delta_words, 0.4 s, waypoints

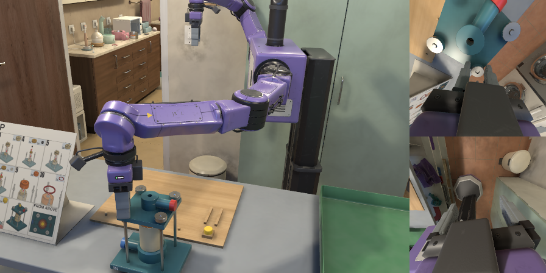R -31 277 1625, 0 100 0, 6 0 100, 94. L -172 497 701, 0 100 0, 16 0 -99, 33. Base. Camera 676, 1 41 91, 100 -3 0

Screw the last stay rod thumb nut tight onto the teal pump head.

R right 0 L up 3 ccw 18 B500500500
